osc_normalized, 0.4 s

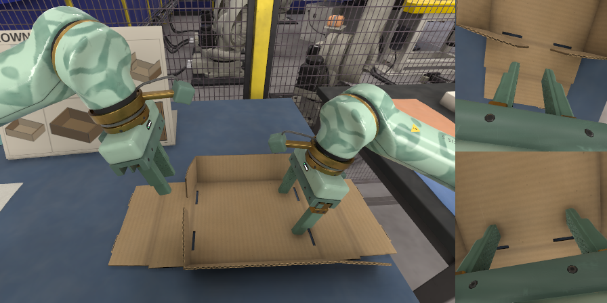R 519 -144 17, -1 26 -97, 100 4 0, 85. L 524 88 105, 0 -24 -97, -100 2 -1, 30. Base. Head -3 40. Camera 258 -4 383, 77 -4 -64, -5 -100 0

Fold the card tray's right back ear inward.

[0.000, 0.000, 0.000, 0.000, 0.000, 0.000, -0.55, -0.193, -0.160, 0.024, -0.026, -0.003, 0.000, -0.75, 0.000, 0.000, 0.000, 0.000, 0.000]
